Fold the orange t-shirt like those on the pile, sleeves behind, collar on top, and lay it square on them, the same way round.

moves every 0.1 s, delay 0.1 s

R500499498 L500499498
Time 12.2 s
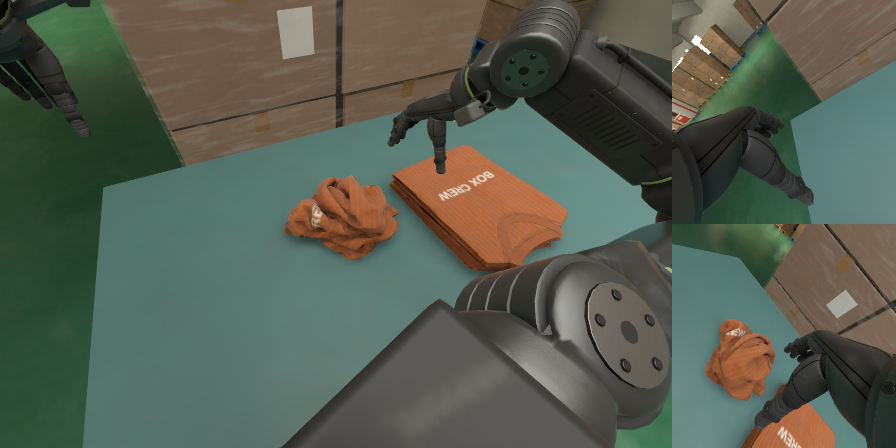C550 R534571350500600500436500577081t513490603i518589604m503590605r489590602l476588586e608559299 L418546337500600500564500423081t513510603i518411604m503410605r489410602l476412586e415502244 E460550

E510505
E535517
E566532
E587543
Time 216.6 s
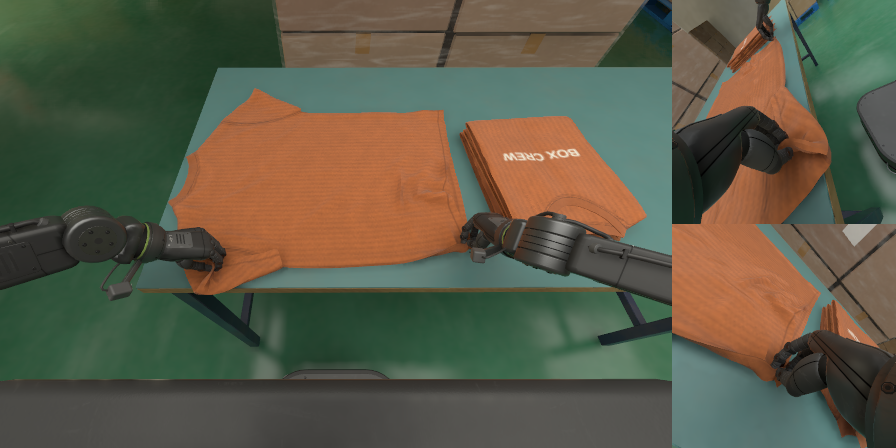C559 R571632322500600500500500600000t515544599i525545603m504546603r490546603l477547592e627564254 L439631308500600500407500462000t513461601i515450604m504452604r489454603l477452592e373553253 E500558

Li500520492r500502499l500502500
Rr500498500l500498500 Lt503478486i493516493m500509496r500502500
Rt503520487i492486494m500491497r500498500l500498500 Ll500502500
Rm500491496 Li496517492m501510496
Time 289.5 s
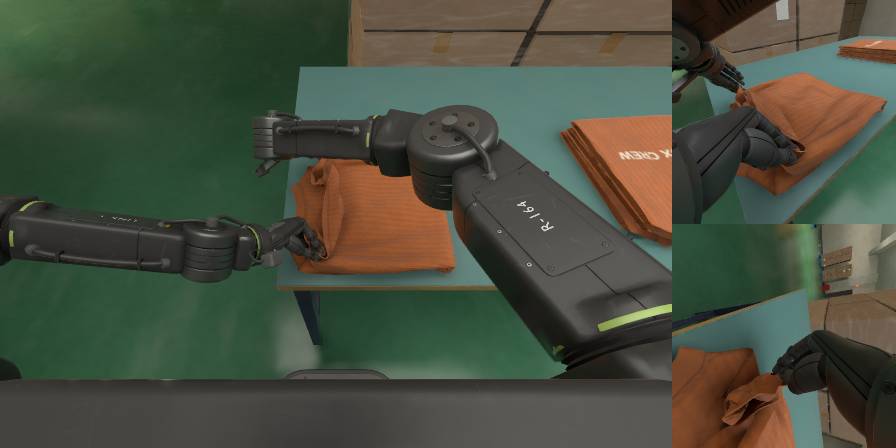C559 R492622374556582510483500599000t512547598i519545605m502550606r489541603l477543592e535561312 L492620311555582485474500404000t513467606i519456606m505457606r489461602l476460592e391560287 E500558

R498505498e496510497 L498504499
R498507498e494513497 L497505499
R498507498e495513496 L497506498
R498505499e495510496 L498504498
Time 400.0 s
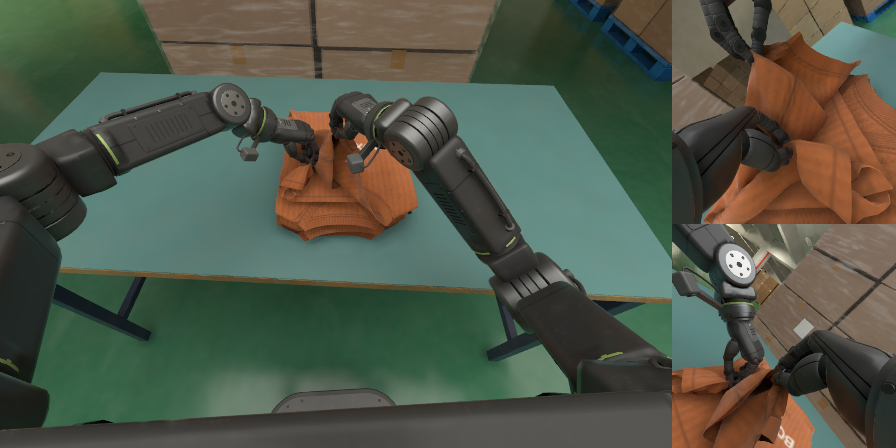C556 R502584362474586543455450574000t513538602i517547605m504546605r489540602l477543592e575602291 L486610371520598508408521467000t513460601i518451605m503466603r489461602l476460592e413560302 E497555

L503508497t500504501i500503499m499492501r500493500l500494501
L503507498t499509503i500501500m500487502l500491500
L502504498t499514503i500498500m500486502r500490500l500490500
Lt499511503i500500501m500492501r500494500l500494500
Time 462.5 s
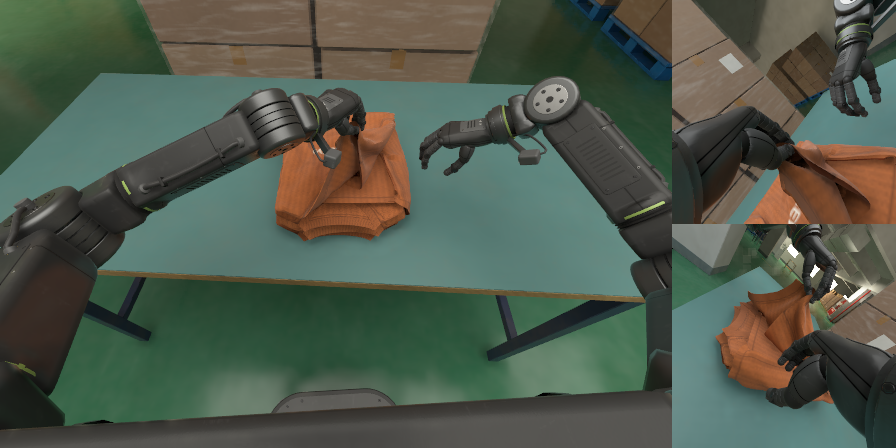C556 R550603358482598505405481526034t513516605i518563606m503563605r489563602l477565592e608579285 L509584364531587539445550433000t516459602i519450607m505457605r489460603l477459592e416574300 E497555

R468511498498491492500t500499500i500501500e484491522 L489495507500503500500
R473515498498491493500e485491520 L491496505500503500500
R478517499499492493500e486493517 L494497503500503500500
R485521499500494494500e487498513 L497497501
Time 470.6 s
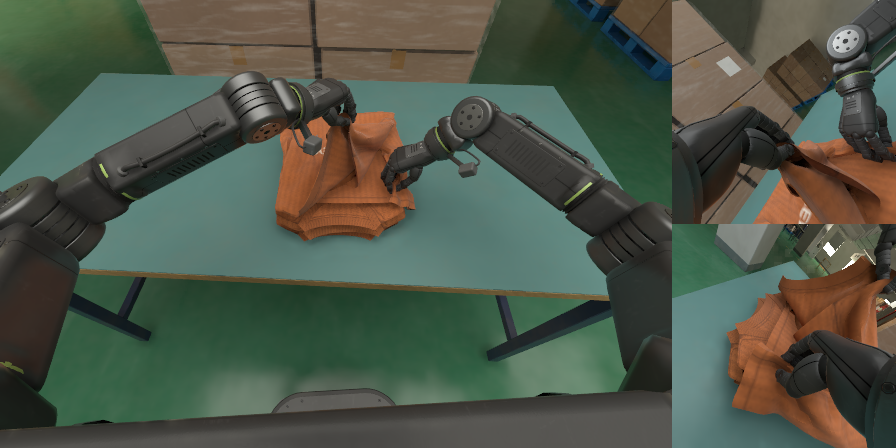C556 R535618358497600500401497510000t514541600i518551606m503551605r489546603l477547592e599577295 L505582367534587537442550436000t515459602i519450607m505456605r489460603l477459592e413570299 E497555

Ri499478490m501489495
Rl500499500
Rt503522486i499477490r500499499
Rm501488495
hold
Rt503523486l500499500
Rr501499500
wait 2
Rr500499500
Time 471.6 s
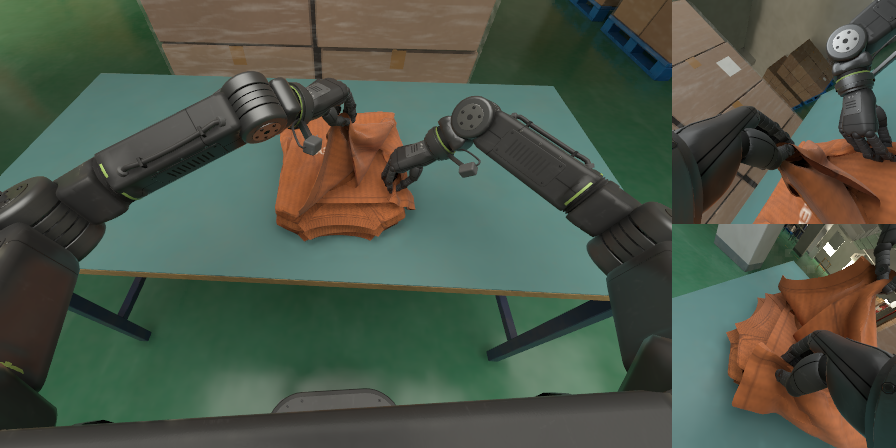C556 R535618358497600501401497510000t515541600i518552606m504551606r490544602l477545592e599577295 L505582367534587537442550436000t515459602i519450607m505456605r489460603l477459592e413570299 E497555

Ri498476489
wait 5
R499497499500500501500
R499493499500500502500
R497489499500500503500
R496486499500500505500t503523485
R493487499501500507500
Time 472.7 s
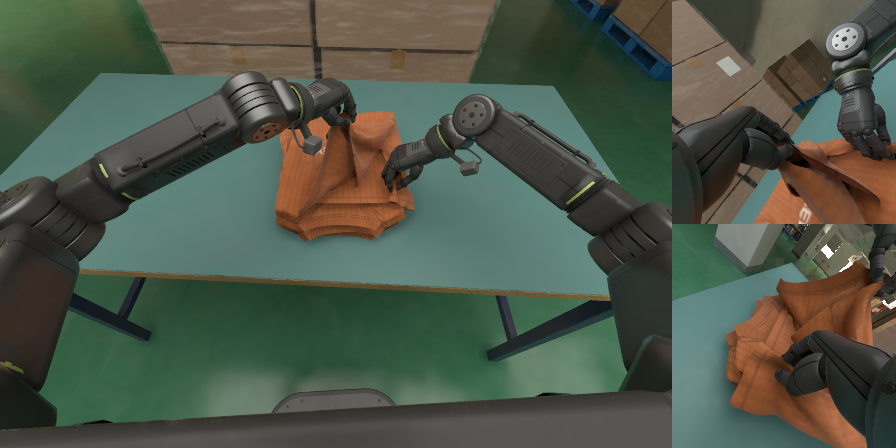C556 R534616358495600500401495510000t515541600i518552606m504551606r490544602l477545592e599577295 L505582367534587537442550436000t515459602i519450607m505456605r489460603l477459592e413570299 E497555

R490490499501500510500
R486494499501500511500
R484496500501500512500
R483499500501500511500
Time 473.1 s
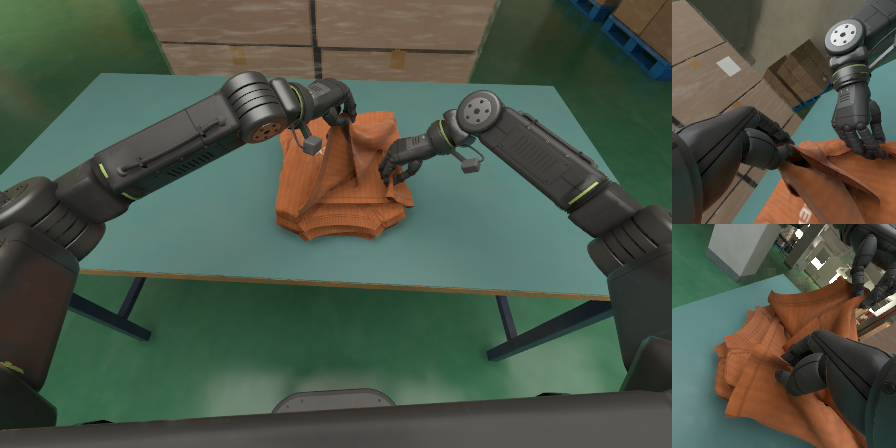C556 R531613358484599501402484509000t515541600i518552606m504551606r490544602l477545592e599578294 L505582367534587537442550436000t515459602i519450607m505456605r489460603l477459592e413570299 E497555

R483500499501501510500
R483502499501501509500
R484503498501501508500
R486504499501501506500
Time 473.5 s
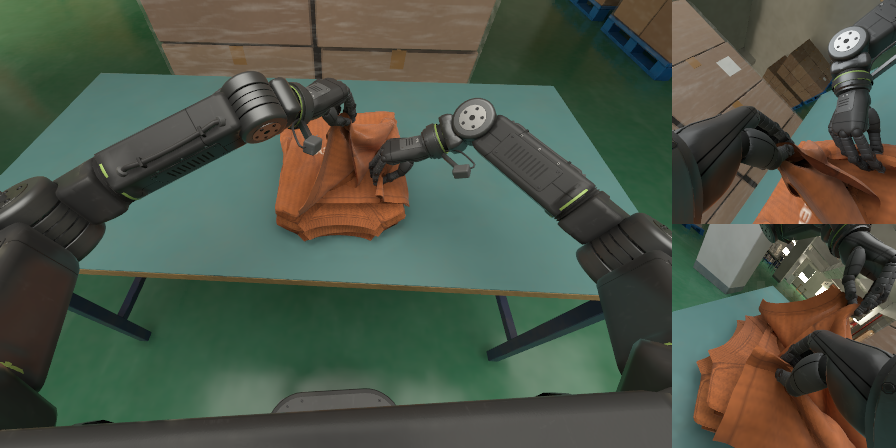C556 R525613358472596502404472510000t515541600i518552606m504551606r490544602l477545592e597582294 L505582367534587537442550436000t515459602i519450607m505456605r489460603l477459592e413570299 E497555

R489504498501501504500
R493502499
hold
R499500499500500501500
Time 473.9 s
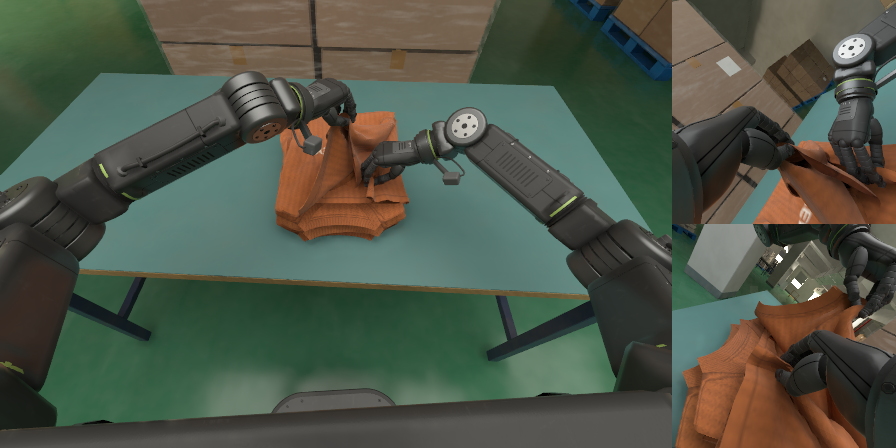C556 R521614358467594503406467510000t515541600i518552606m504551606r490544602l477545592e595584293 L505582367534587537442550436000t515459602i519450607m505456605r489460603l477459592e413570299 E497555

hold
hold
hold
hold
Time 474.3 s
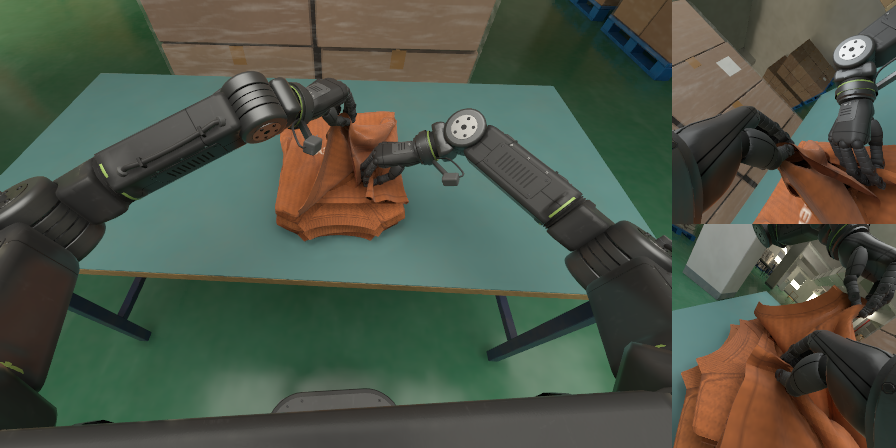C556 R521614358466594503407466510000t514541600i518552606m504551606r490544602l477545592e595585293 L505582367534587537442550436000t515459602i519450607m505456605r489460603l477459592e413570299 E497555

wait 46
R499500498500500499500
R498501498500500497500
R497503498500500495500
R496504498500500494500
R496505499500500495500
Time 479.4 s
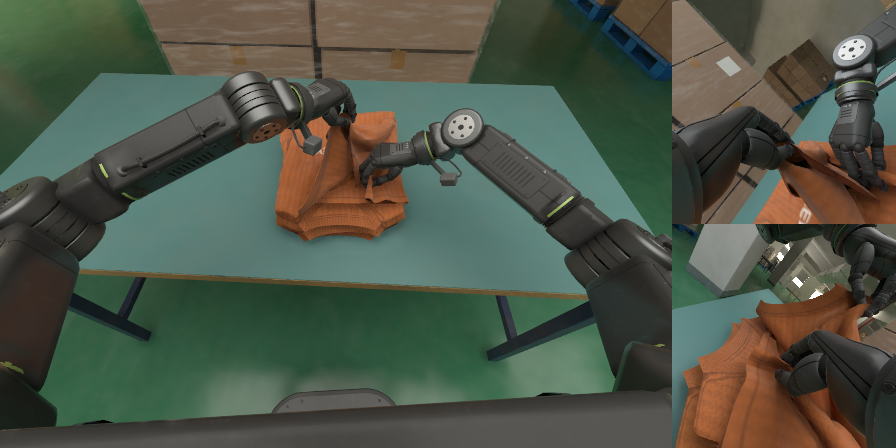C556 R520615358470595503405469511000t514541600i518552606m504551606r490544602l477545592e595584294 L505582367534587537442550436000t515459602i519450607m505456605r489460603l477459592e413570299 E497555

R496503499500500496500
hold
hold
hold
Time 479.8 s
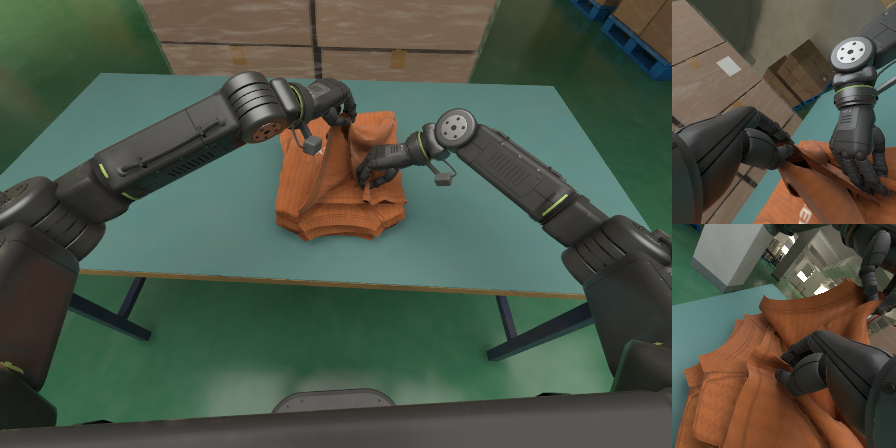C556 R519616358474596503404473511000t514541600i518552606m504551606r490544602l477545592e594584295 L505582367534587537442550436000t515459602i519450607m505456605r489460603l477459592e413570299 E497555

hold
hold
hold
R499500499
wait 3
R499499498
R498498498t502520488i498478491m500489495
R497498498500500499500t501514493i498482493m500491496r500501500l500501500
Rt499499501i499492497m500496498r500505500l500504500
R497498499t499488504i500499499m500501499r500507500l499508500
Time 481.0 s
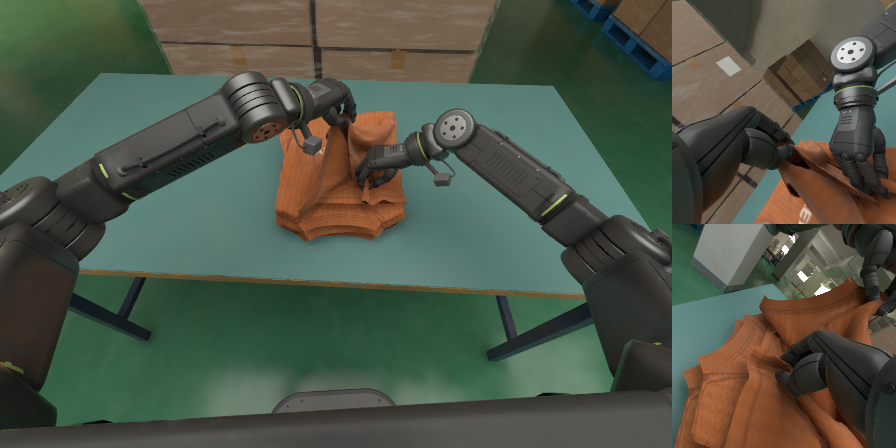C556 R519616358474597503404474511000t514541601i518552606m504551606r490544602l477545592e594584295 L505582367534587537442550436000t515459602i519450607m505456605r489460603l477459592e413570299 E497555

Rt499486504m500500499r500506500
R498498499t499484503i500503500m500504500r500506500l500505499
R498498499t500492501i500502500m500502500r500503500
R497498498t500495500i500504500m500505500r500505500l500505500
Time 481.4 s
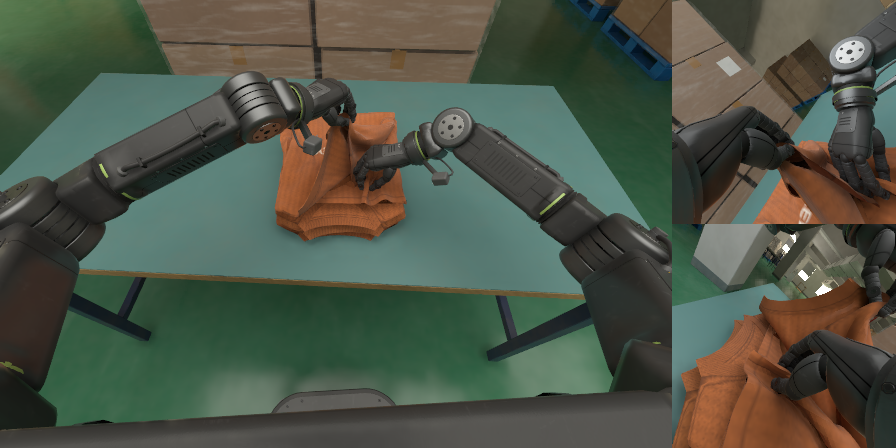C556 R518616358475597503404474511011t513528605i518551605m504551605r490551602l477553592e593584295 L505582367534587537442550436000t515459602i519450607m505456605r489460603l477459592e413570299 E497555

Ri500502500m500502500r500502500l500503500
R497499498t500495499i500505500m500504500r500505500l500505500
R498499499t500497500m500503500
hold
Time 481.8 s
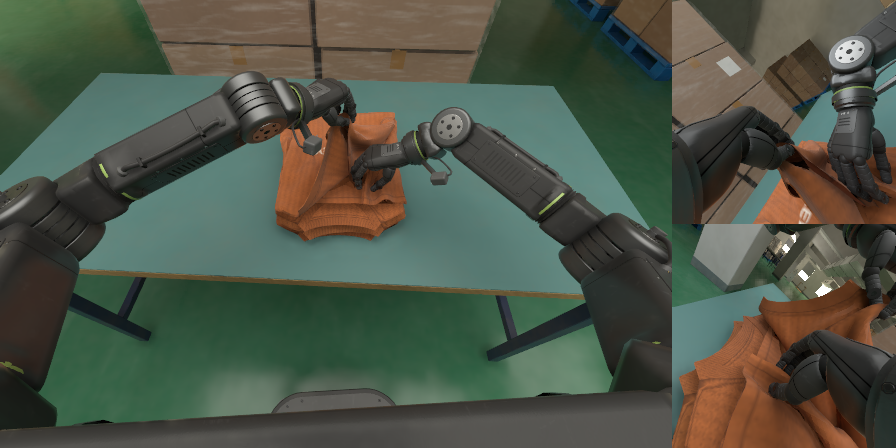C556 R517616358475597503404474511020t512523604i518555605m504555605r490555602l477557592e593584296 L505582367534587537442550436000t515459602i519450607m505456605r489460603l477459592e413570299 E497555

hold
hold
R499498499
R499496499
R500492498500500501500e502495502
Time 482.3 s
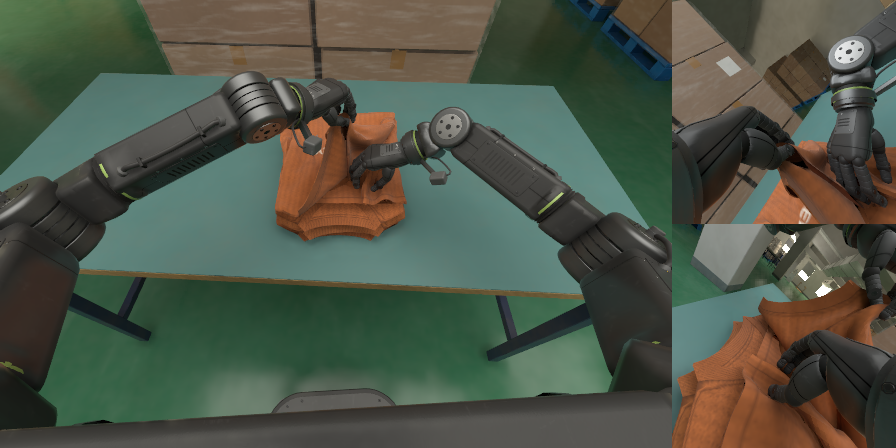C556 R517616358475597503404474511024t512521605i518558605m504558605r490558602l477559591e593584296 L505582367534587537442550436000t515459602i519450607m505456605r489460603l477459592e413570299 E497555

R501487498500500503500
R502483498500500504500
R502482498501500504500
R503482497501500504500
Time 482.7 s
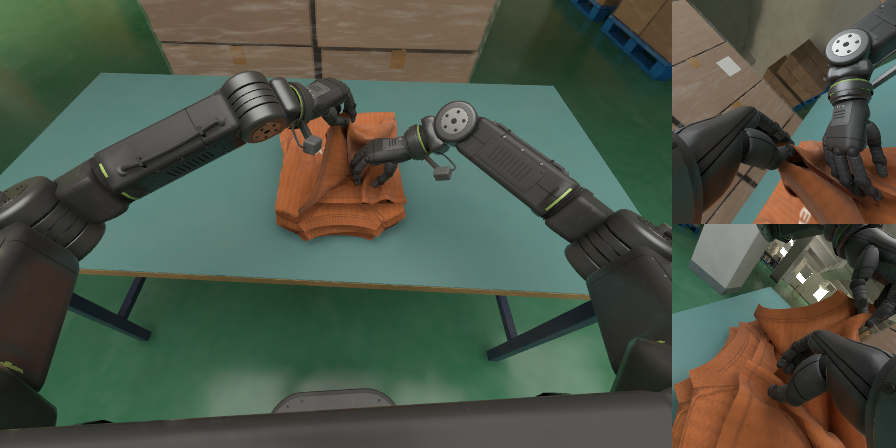C556 R517611358472596503405471511025t512521605i518558605m504558605r490558602l477559591e594582296 L505582367534587537442550436000t515459602i519450607m505456605r489460603l477459592e413570299 E497555

R505482497501500504500
R508483497500500504500
R511485497
R512487498500501502500
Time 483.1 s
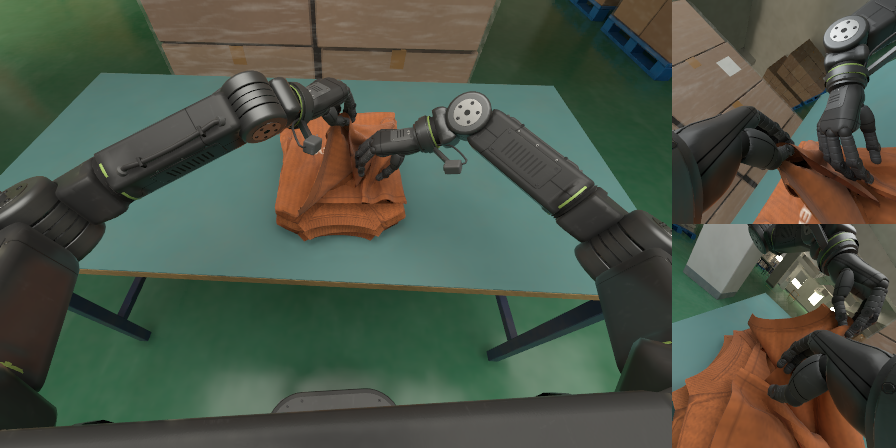C556 R519605357467594504406467510025t512521605i518558605m504558605r490558602l477559591e597581295 L505582367534587537442550436000t515459602i519450607m505456605r489460603l477459592e413570299 E497555

R514489498500502501500
R515490498500503500500
R517492498500504500500
R517493499500504500500
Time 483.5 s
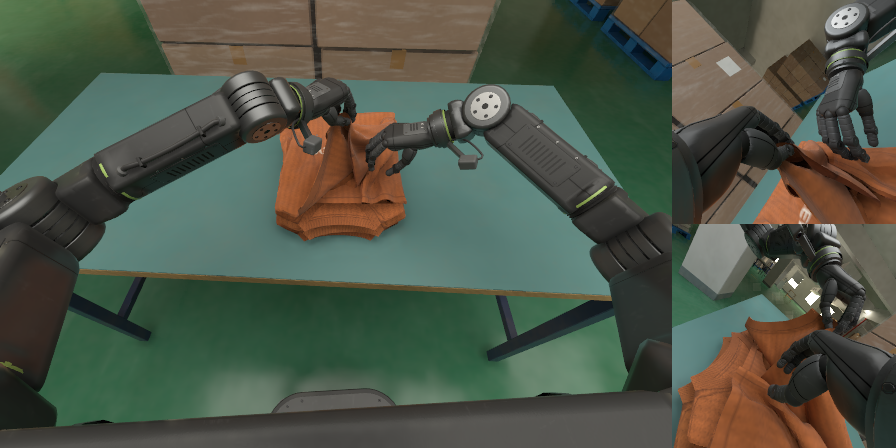C556 R524601357466594505407466513025t512521605i518558605m504558605r490558602l477559591e600579293 L505582367534587537442550436000t515459602i519450607m505456605r489460603l477459592e413570299 E497555

R515495499500503500500
R513497499500502500500
R508498499
R504499499500501500500
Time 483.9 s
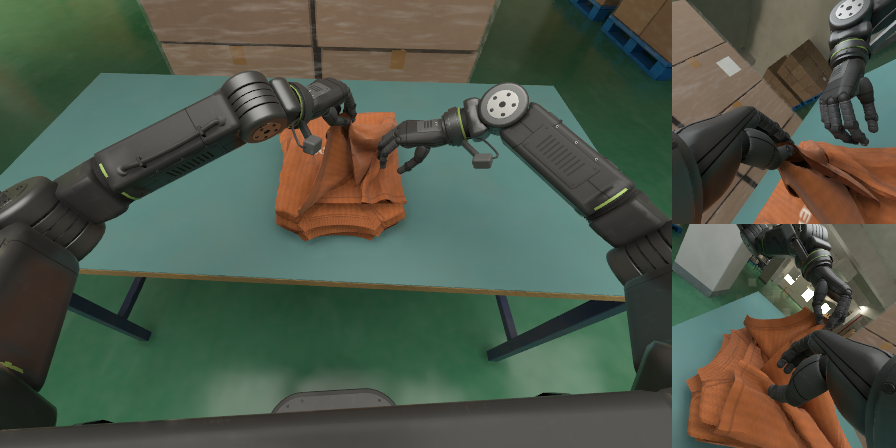C556 R529600357466594506407466516025t512521605i518558605m504558605r490558602l477559591e603578290 L505582367534587537442550436000t515459602i519450607m505456605r489460603l477459592e413570299 E497555

hold
hold
hold
hold
R499499499
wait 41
R504499499500501500500l500501500
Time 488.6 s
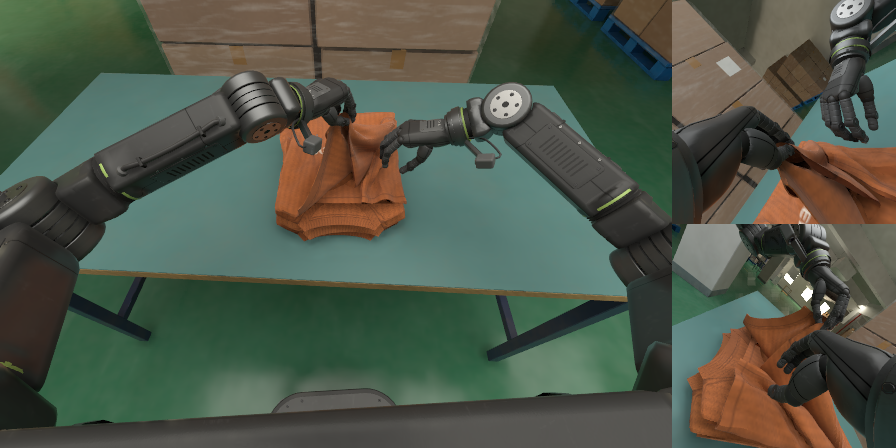C556 R530600357466594506408466517025t512521605i518558605m504558605r490558602l477559591e604578290 L505582367534587537442550436000t515459602i519450607m505456605r489460603l477459592e413570299 E497555

R510498499500502500500t500499500i500501500m500501500r500501500 L500500498
R518497499500503500500l500501500 L501500497500499500500
R524496499500504500500i500501500m500502500r500501500l500502500 L502500497500498500500
R528497500500505500500i500501500m500501500 L503500496
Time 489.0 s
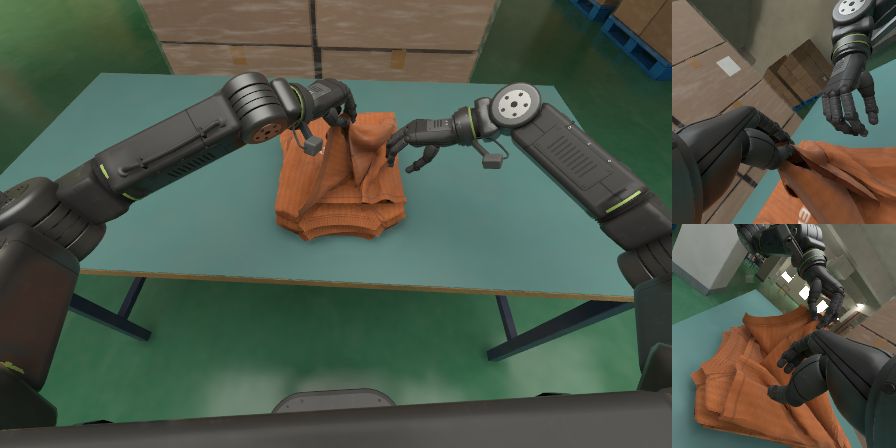C556 R534600357466594507408466519026t512520605i518559605m504559605r490559602l477560591e606578288 L506582367534587537442550436000t515459602i519450607m505456605r489460603l477459592e413571299 E497555

R529497500500506500500t500499500i500501500m500501500r500501500e514492488 L504501496501498500500
R529498500500506500500i500501500m500501500r500501500 L505502495501498500500
R529498500500506500500t500498500i500501500r500501500l500501500 L506502495500497500500
R529499500500506500500m500501500r500501500 L506502494500497500500
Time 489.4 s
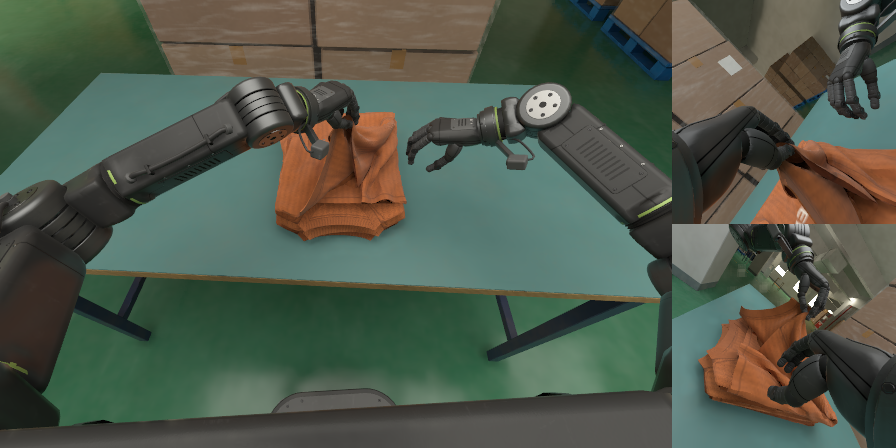C556 R544599357467594509410465525028t512519605i518560605m503560605r489560602l477562591e610575284 L507583366533586538444550434000t515459602i519450607m505456605r489460603l477459592e414572300 E497555

R529499501500506499500 L507502494500497499500
R531500501500505499500 L508503493501496499500
R532501501500505500500 L510504492501495499500
R532502500500505500500 L511504490501494500500e512508502
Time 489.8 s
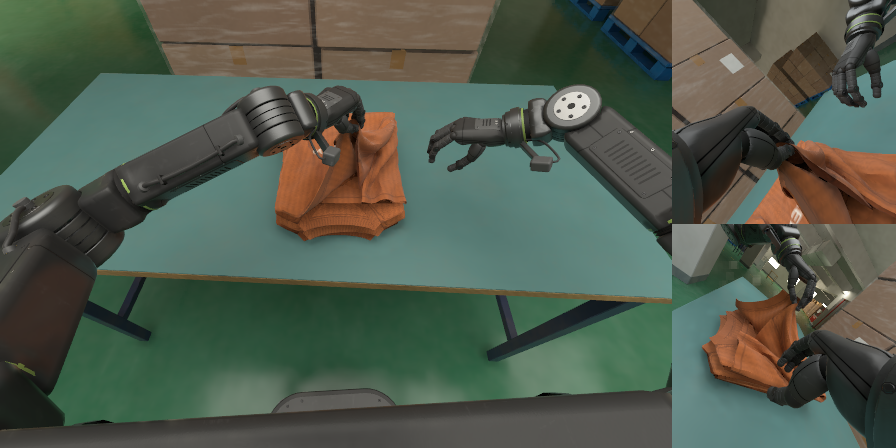C556 R555599358468594511411466532030t512518605i518560605m503561605r489561602l477563591e614574279 L510584364531586540447551432000t515459602i519450607m505456605r489460603l477459592e416575300 E497555

R531503500500505500500 L513504490501494500500
R528504501500505499500 L515505489501494500500
R524503501500505499500 L516506488501494499500
R519503502500504499500 L518508488501493499500
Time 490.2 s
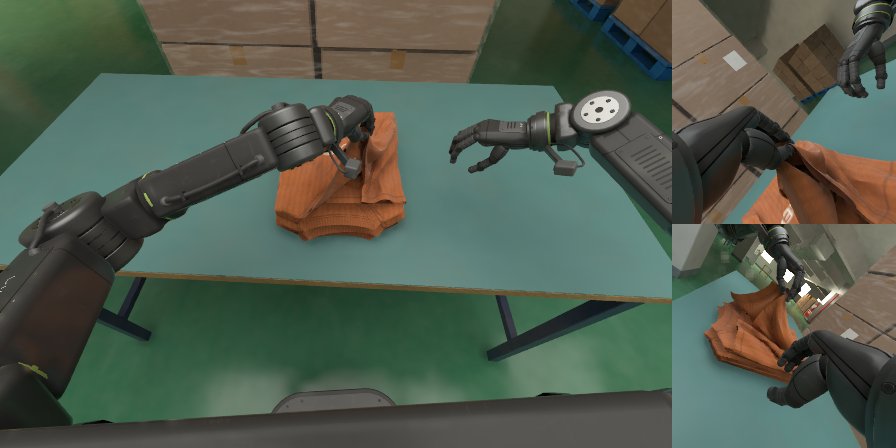C556 R566600359468594513414466537030t512518605i518560605m503561605r489561602l477563591e617572275 L514586361529586543452551429000t515459602i519450607m505456605r489460603l477459592e420578300 E497555

R516502502500503500500 L519510487502492499500
R513502503500502500500 L521512486503490499500
R511502503501502500500 L522514485503490499500
R508502502501502500500 L523515485503490498500
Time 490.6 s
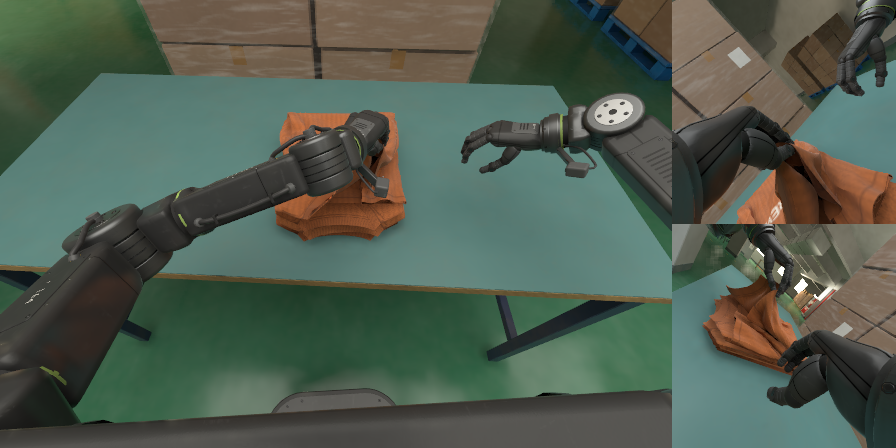C556 R571602360469594514415466540030t512518605i518560605m503561605r489561602l477563591e618572274 L521589357525584547460554426000t516459602i519450607m505456605r489460603l477459592e428584300 E497555

R506501501500502500500 L522516486503490498500
R503500500 L521518486502490499500e529515495
R501500500500501499500 L519519487502490499500
L518520488501491500500
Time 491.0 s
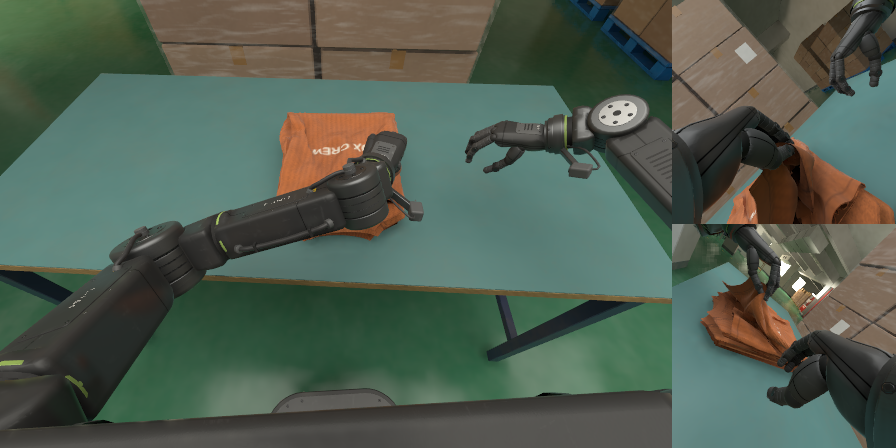C556 R574602361469594515416466541030t512518605i518560605m503561605r489561602l477563591e618572274 L529596353520583552470556423000t516459602i519450607m505457605r489460603l477459592e439591299 E497555

R500500499 L517522488501491500500
L515522489501492500500
L513524489501492500500
L511525491501493500500
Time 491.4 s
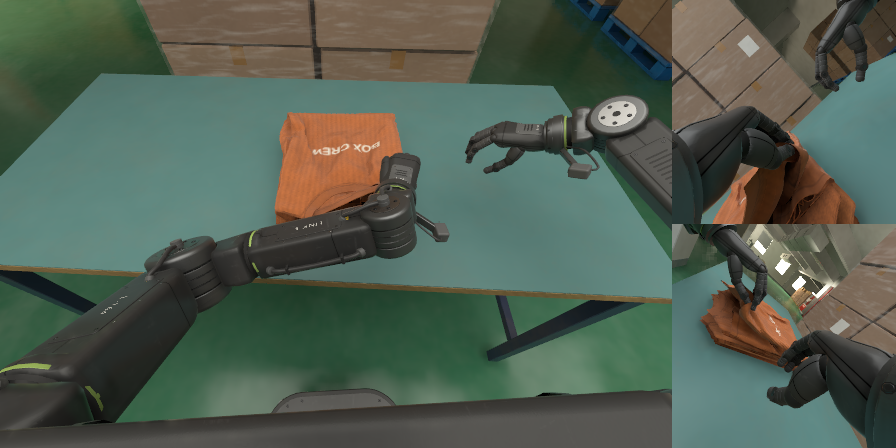C556 R574603361470594515416466542030t512518605i518560605m503561605r489561602l477563591e618572274 L535603349515582555478557421000t516459602i519450607m505457605r489460603l477459592e448596296 E497555

L509525492501494500500
L506522494500495500500
L504517495e508505495
L502510496500498500500e504501499
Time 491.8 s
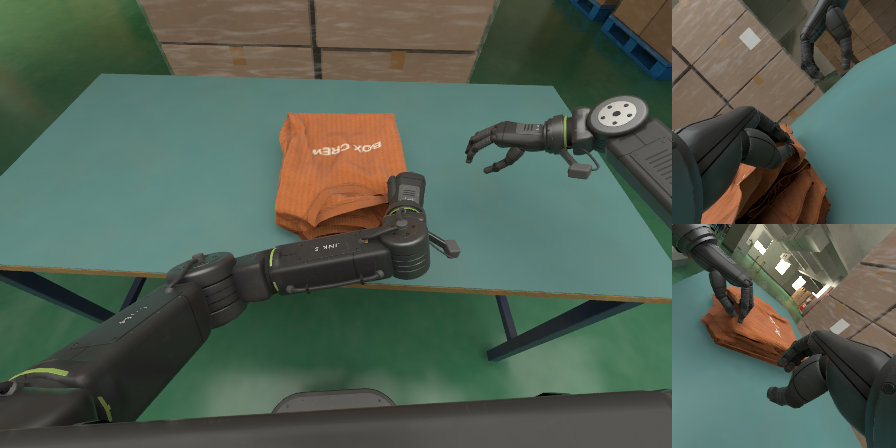C556 R574603361470594515416466542030t512518605i518560605m503561605r489561602l477563591e618572274 L538612347511582557484558420000t516459602i519450607m505457605r489460603l477459592e454600292 E497555

L500504498
hold
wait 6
L499500499500500499500t502474483
L499501499t500483491i498519492m499505497r500498500l500497500
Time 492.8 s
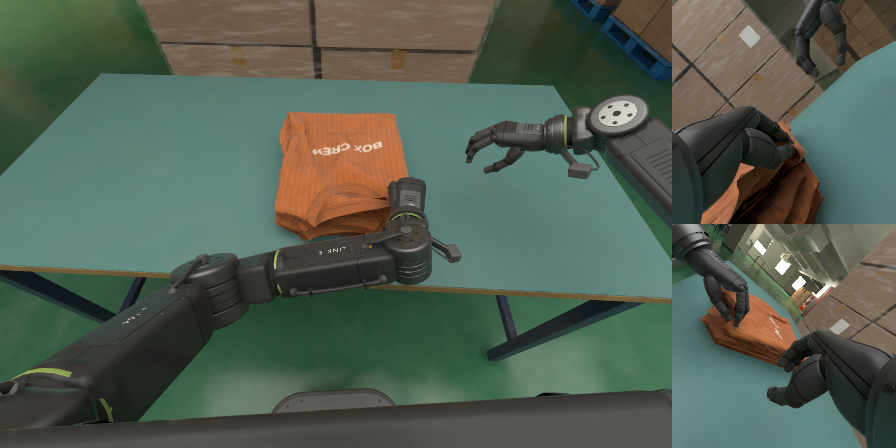C556 R574602361470594515416466542030t512518605i518560605m503561605r489561602l477563591e618572274 L538614347510582557485558420000t516459602i519450607m505457605r489460603l477459592e455600292 E497555

L499502499t498500500i499508497m498498500r500493500l501495500
Lt497509502i499503498m498496500r500492500l500493500
L499501498499500500500t496515502i498499498m499492500r501493500l500492500
Lt496511502i499501498m499495500r500496500l500495500
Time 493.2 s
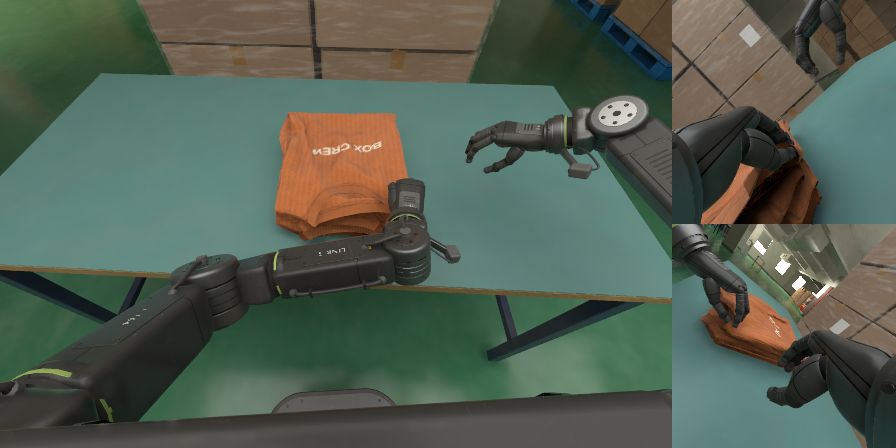C556 R574602361470594515416466542030t512518605i518560605m503561605r489561602l477563591e618572274 L538614347511582557485558420000t514464603i518451606m503454605r489454602l477454592e455600291 E497555

Lt498511501i499494500m500493501r500493500l500492500
L499499497t500504500i500496500m500497500r500495500l500495500
Lt501507500i500492501m500493500r500492500l500493500
L499499496r500493500l500493500
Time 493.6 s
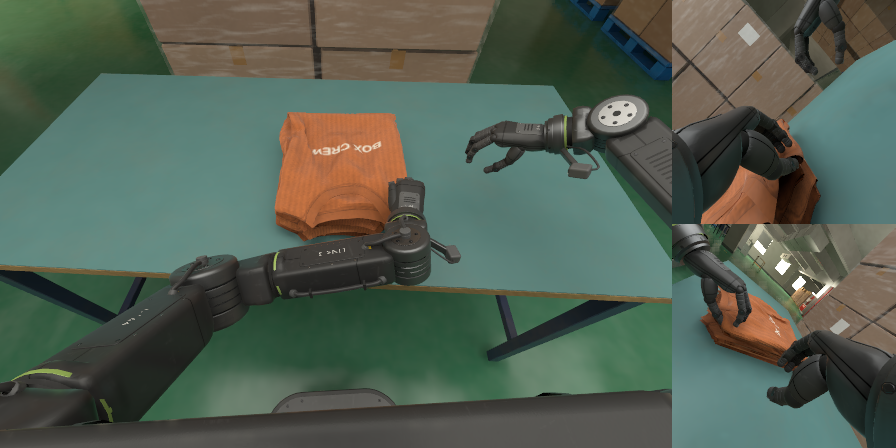C556 R574602361470594515416466542030t512518605i518560605m503561605r489561602l477563591e618572274 L538615346511582556485557419016t512476604i517447605m503447605r490447602l477446592e455601291 E497555

Lr500495500
Li500498500
hold
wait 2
L499499494m500499500
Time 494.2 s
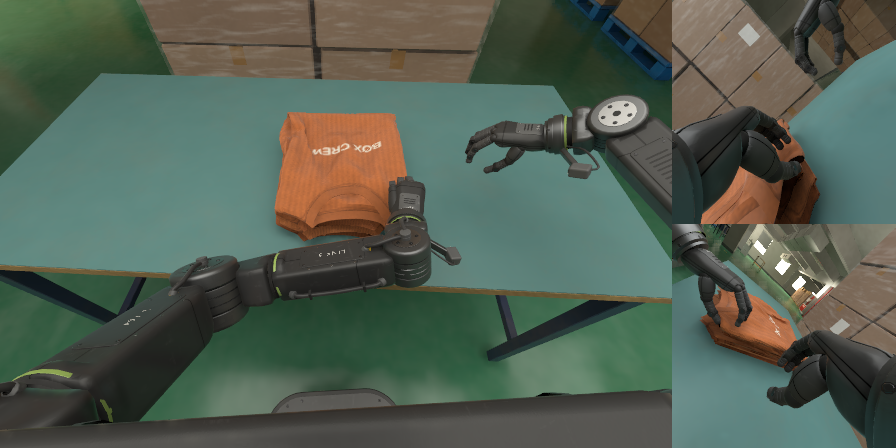C556 R574602361470594515416466542030t512518605i518560605m503561605r489561602l477563591e618572274 L538615346511582556485557419026t513480605i518441605m503442605r490441602l477439592e454601291 E497555

L499499489t500501500i500499500r500499500l500499500
L499499482501500500500e503516484
L499498477t500501500i500499500m500499500r500499500l500499500e506525473
L499496474l500499500e508529466
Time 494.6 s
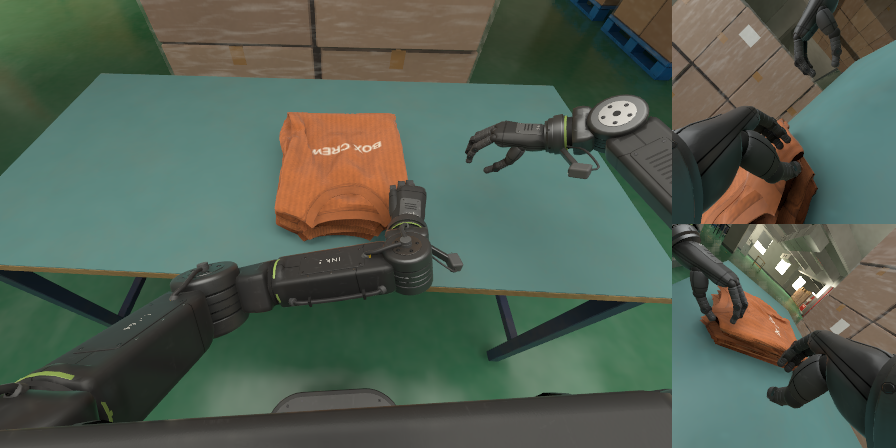C556 R574602361470594515416466542030t512518605i518560605m503561605r489561602l477563591e618572274 L538614342511582556485557419027t513481604i518441605m503441605r490440602l477439592e454602289 E497555

L499493473501501500500t500501500i500499500m500498500r500499500l500499500e508526466
L497490477500502500500l500499500e506520471
L495487482500503500500t500502500i500498500r500498500l500498500e503514479
L493484489500504500500l500499500e498507490
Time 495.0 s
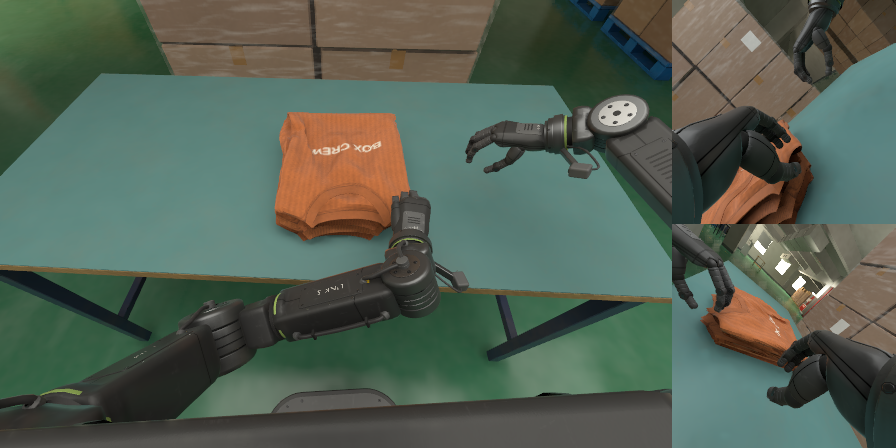C556 R574602361470594515416466542030t512518605i518560605m503561605r489561602l477563591e618572274 L538612333512582556484557420030t512482604i518440606m503439605r490439603l477437592e457612278 E497555

L491481494499506501500t500502500m500499500l500498500
L490478497499507501500i500499500l500499500
L489476499498507501500r500499500e493498504
L490477500498506500500e497499501
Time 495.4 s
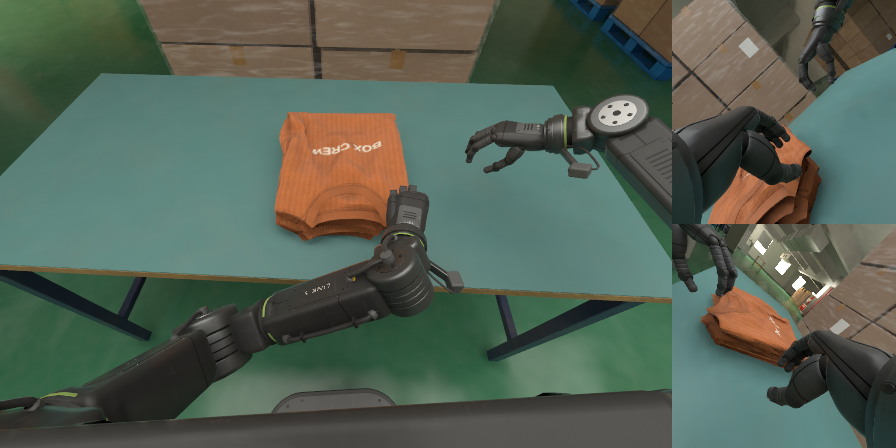C556 R574602361470594515416466542030t512518605i518560605m503561605r489561602l477563591e618572274 L535606331515583554478556420033t512483604i518438606m503438605r490438603l477436592e455613276 E497555

L492481500499504500500e499500500
L495488500500503500500
hold
hold
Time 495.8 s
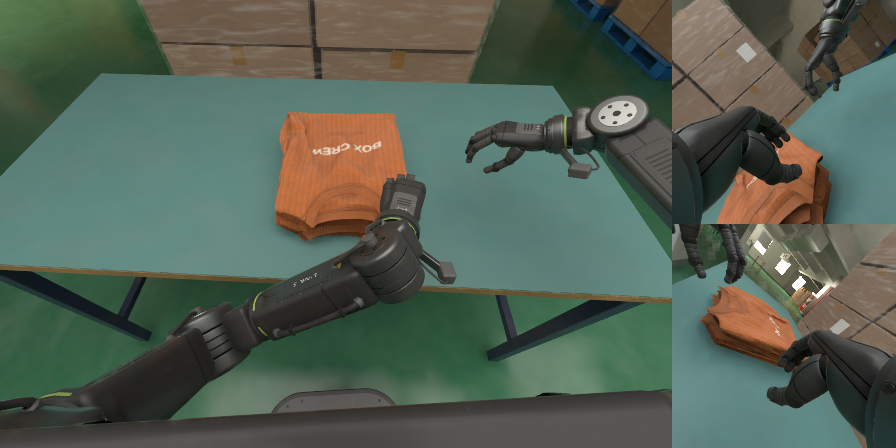C556 R574602361470594515416466542030t512518605i518560605m503561605r489561602l477563591e618572274 L533600332517584552473555421033t512484604i518438606m503438605r490437603l477436592e454613277 E497555

L499499499
hold
L498499499t500502500i500499500m501498500r500499500l500498500
L491496501499502500500
L481493504498504501500t500502500i500498500m500498500r500498500l500498500
L467488509497507501500t500503500i500497500m500497500r500497500l500497500
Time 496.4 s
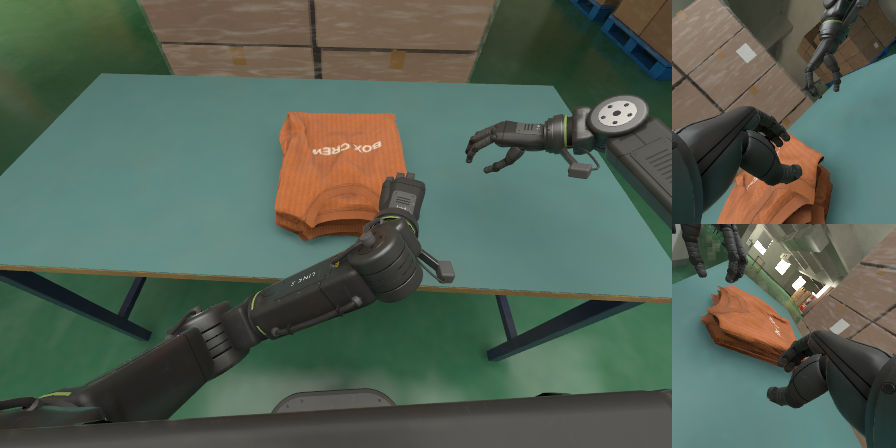C556 R574602361470594515416466542030t512518605i518560605m503561605r489561602l477563591e618572274 L532599332518584552473555421035t512485604i518437606m504437605r490436603l477434592e453613277 E497555

L457485512496510501500m500498500l500498500
L450484515496511502500t500504500i500496500m500496500r500496500l500496500
L448485516496512502500t500502500i500498500m500498500r500498500l500498500
L448489517496512502500t500505500i500495500m500495500r500495500l500496500e444480508
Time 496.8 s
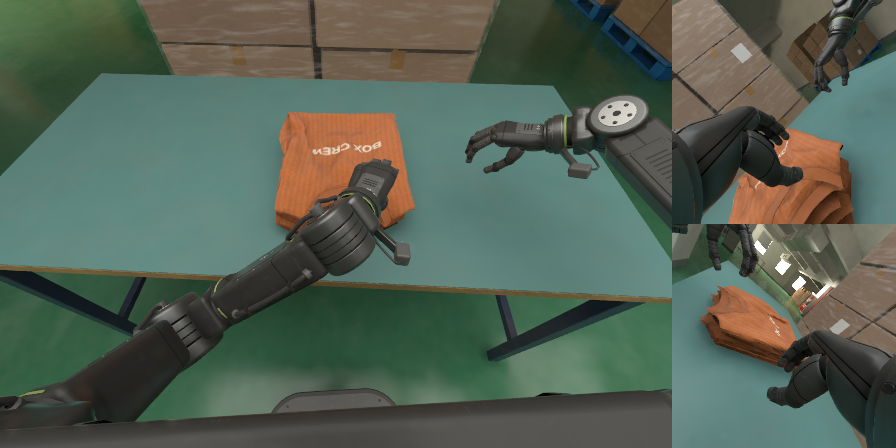C556 R574602361470594515416466542030t512518605i518560605m503561605r489561602l477563591e618572274 L520595336522586546464551422041t512488604i518434606m504434605r489433603l477431592e440611280 E497555

L449491518496512502500t500502500i500498500m500498500r500498500l500499500
L449493519497512502500t501505500i500495500m500495500r500495500l501498500
L449495520497511502500t501502500i500498500m500498500r500498500l500498500
L448496521497511502500t500505500i500495500m500495500r500495500l501497500
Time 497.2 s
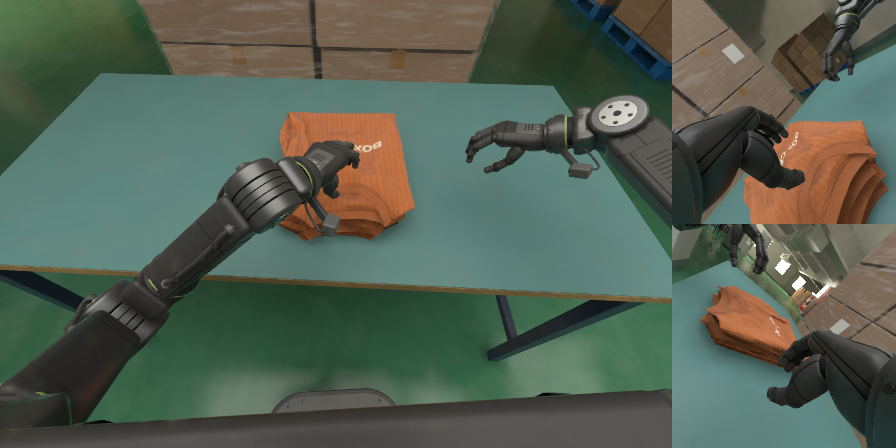C556 R574602361470594515416466542030t512518605i518560605m503561605r489561602l477563591e618572274 L502592342525589539451546426049t512492605i518430606m503429605r489429603l477428592e421603282 E497555

L449497522497511502500t500503500i500498500m500498500r500498500
L449497523497512502500t500505500i500495500m500495500r500495500l500496498
L449497523497512502500t500503500i500497500m500498500r500498500
L449497523498512502500t500505500i500495500m500496500r500496500l499494498
